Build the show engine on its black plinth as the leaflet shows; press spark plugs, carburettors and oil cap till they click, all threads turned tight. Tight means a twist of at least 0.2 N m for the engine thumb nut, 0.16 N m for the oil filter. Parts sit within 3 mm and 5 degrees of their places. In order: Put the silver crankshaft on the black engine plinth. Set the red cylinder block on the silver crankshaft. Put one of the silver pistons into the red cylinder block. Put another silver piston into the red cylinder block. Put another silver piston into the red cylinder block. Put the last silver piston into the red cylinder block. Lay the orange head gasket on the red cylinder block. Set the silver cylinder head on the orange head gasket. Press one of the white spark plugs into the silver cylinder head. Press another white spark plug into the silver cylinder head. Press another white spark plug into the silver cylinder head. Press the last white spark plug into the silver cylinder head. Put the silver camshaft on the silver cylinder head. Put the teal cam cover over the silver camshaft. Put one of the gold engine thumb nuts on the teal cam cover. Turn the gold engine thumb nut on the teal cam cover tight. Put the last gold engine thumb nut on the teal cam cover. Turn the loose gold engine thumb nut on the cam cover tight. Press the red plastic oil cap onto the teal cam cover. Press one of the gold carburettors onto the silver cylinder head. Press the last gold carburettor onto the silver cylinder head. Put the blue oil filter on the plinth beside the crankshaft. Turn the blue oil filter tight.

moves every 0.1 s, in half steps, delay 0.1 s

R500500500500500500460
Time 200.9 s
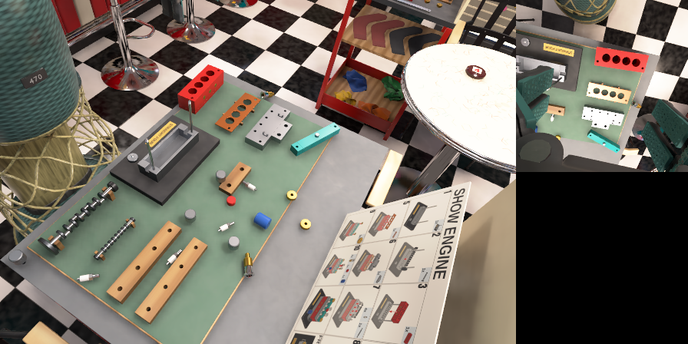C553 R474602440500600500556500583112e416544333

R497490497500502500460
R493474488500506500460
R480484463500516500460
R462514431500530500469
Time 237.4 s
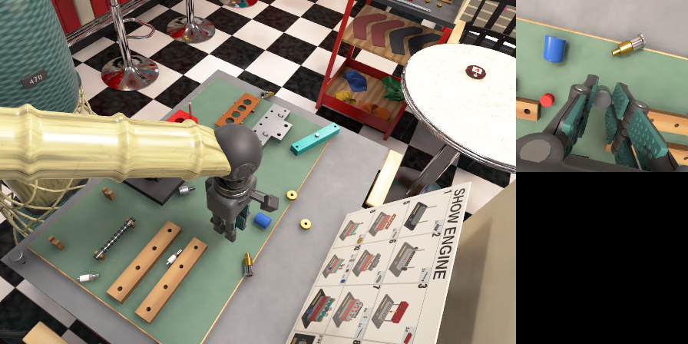C553 R499655340501600499445499417021e393552300

R442464589
R442464589501498502500
R441464592501498502500
R442462594500496500500
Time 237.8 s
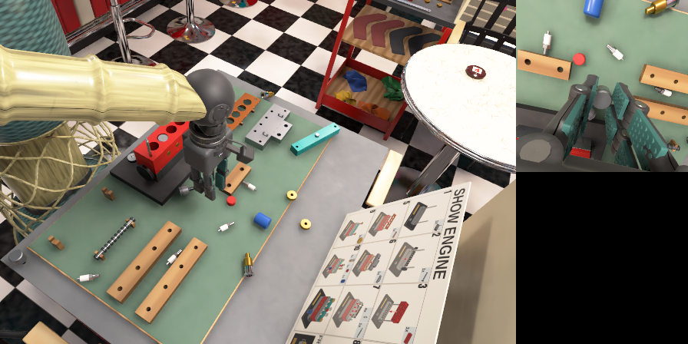C553 R487647359500600499446499416021e389542305

R441462592
R441464592503498501500
R441464592503496501500
R444468589e495468528
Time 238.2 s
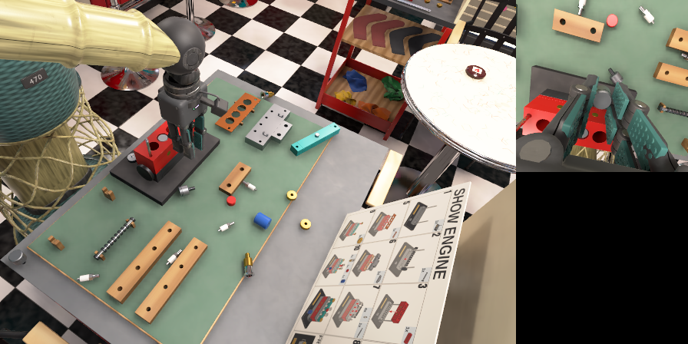C553 R474639378501600499448500415021e386532311

R451486579501498502500
R459506563
R476522536
R492524512
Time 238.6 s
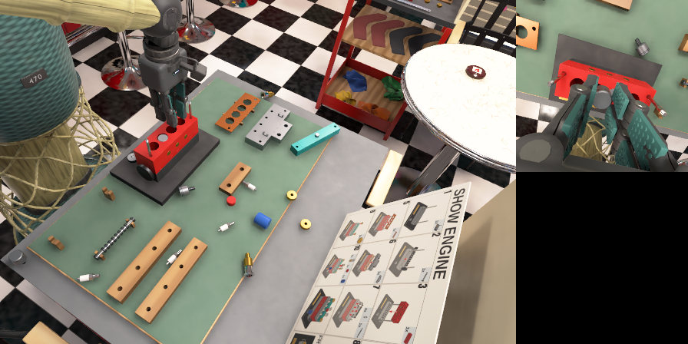C553 R464637394501600499449499414021e387528316

R501516502
R500506500
hold
hold
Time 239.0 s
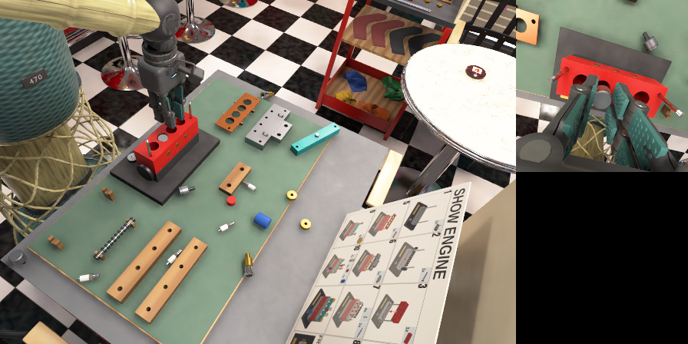C553 R464640394500600499449500414021e388529316

R502510499498498501500
R503520501
R501524502497498499500
R500520500497498499500
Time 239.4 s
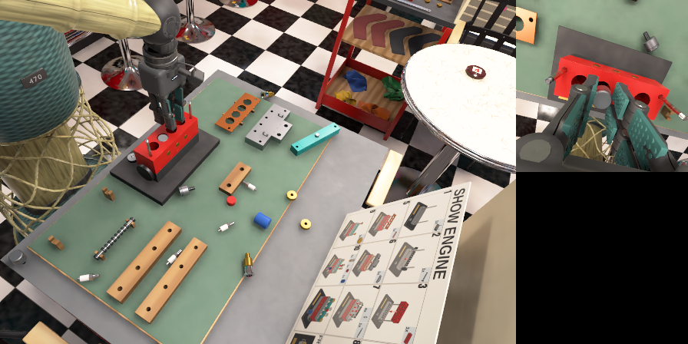C553 R464643394500600498450499413021e390530317

R498518501
R500518500
R500518500
R500514500
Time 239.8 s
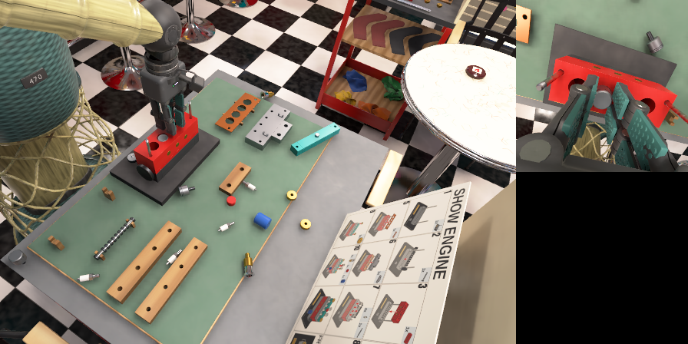C553 R464647394500600497451498413021e392531318

hold
hold
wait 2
R500502500498500501510
R500502500498500501509
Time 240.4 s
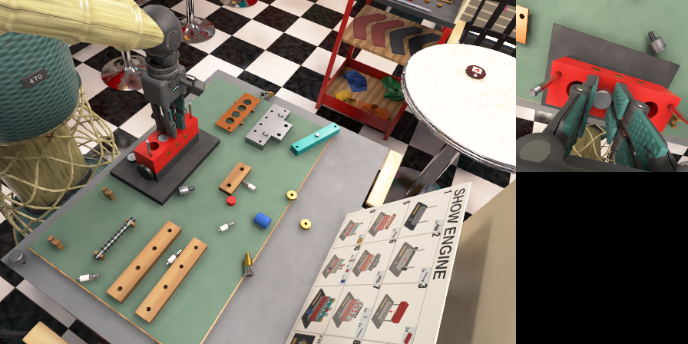C553 R464648394500600498451498413021e392531318

hold
R501502502
hold
hold
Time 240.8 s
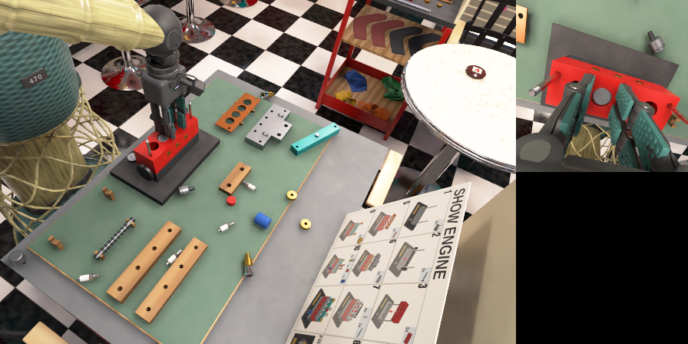C553 R464648394500600497451497413030e393531318

R501484502
R498462501500500500517
R494430496499504498500
R487408486500508500500
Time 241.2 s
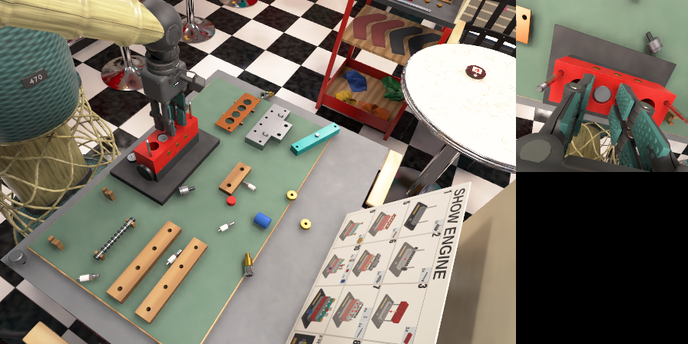C553 R464643394500600497451497413038e388528318

R467414464502518499500
R449440441502530499500
R434476426500540500500
R426506418501544502500
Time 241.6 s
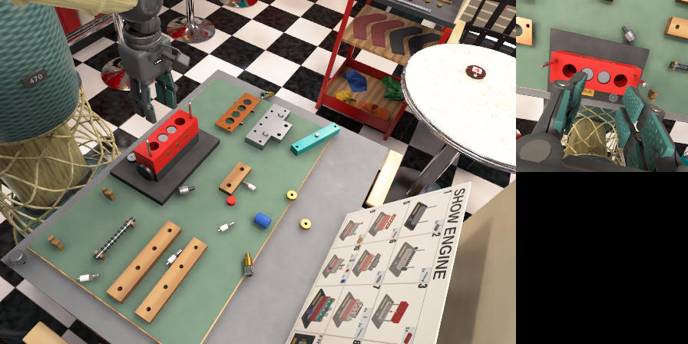C553 R456627384501600498437499423047e369522311

R426524416501544502500
R428530416501544502500e415504458
R426530418501544502500e414508460
R427528420498544501500e411510464
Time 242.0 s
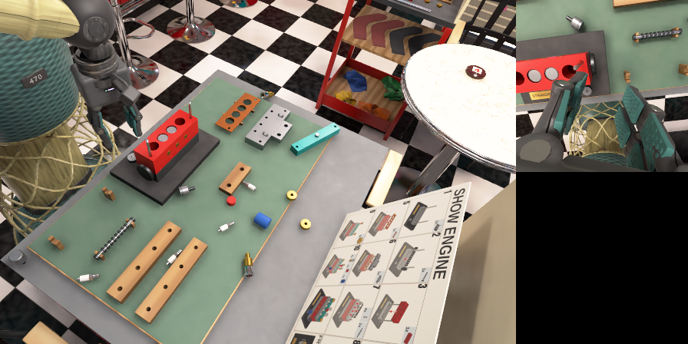C553 R440632366500600499415499448047e349522301

R427530420498544501500e409512469
R428530417501544502500
R426530416501544502500
R426530416498544501500
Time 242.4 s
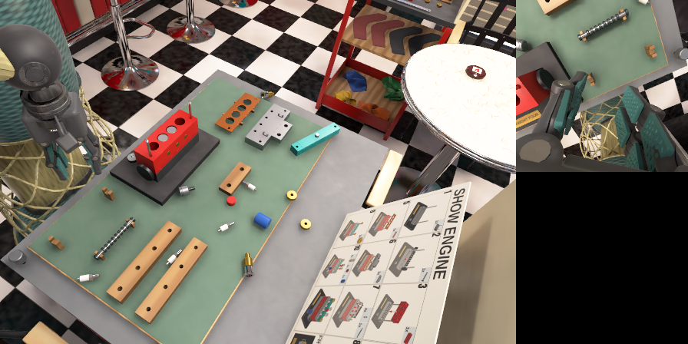C553 R424638349500600500402500478047e328527294

R426530418498544501500
R427530420498544501500
R429534419498544501500e404540478
R433540424498540501500
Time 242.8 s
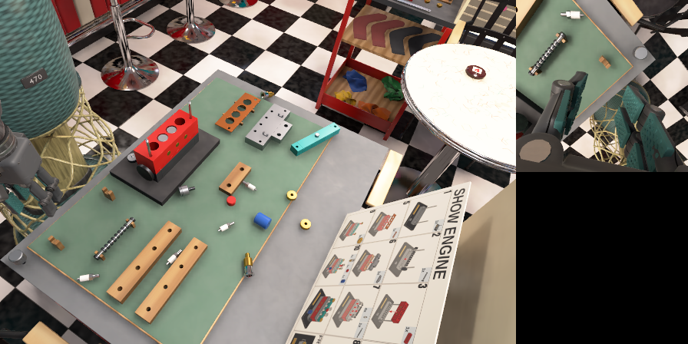C553 R408645331500600500401500511047e306534289

R448554439499532503500
R466564460499522503500
R483556481
R493538494496504502500
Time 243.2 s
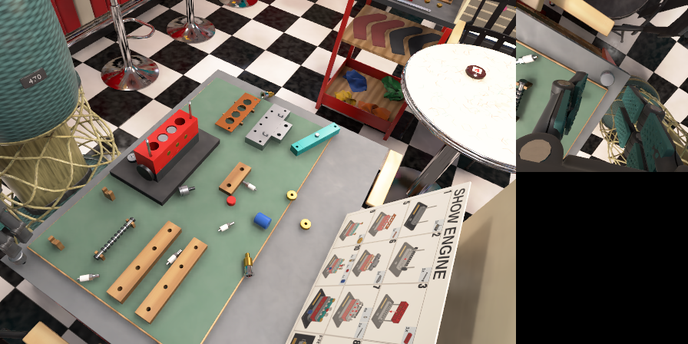C553 R398656319500600501405500531047e298541285

R498516501
R501504502
hold
hold
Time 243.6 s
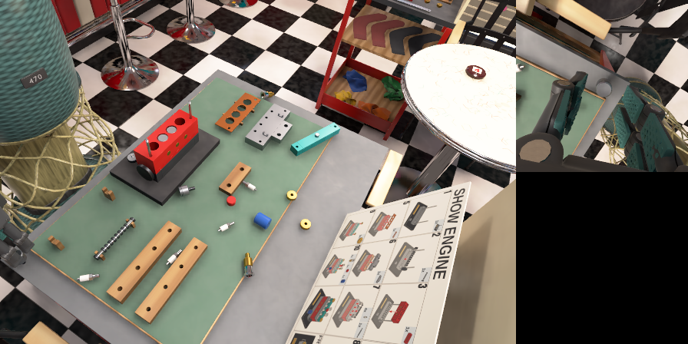C553 R398660319499600499405500532047e300541285

R498512501502500499500
R494524502502502499500
R496532502
R498534501e517512489
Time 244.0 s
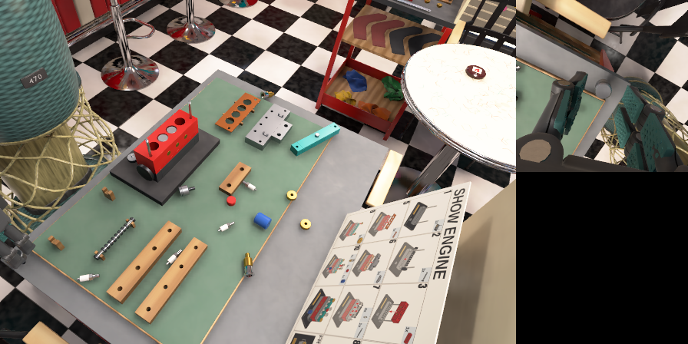C553 R397663319500600500405500533047e302542284

R501528502e513512490
R500516500e508508494
R500506500
hold
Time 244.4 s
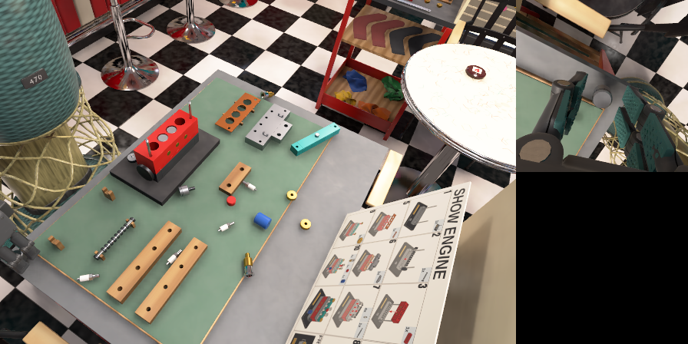C553 R397669319500600500405500533047e304544282

R501500502
R501500502500500500460
R501500502500500500460
R500498500500500500460
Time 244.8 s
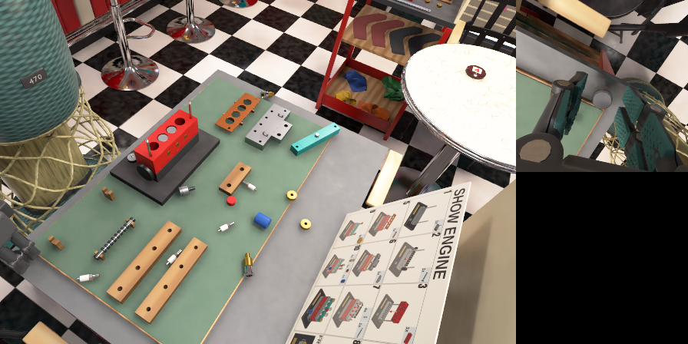C553 R397669319500600500405500533041e304544282

R500498500500500500469
hold
hold
hold
hold
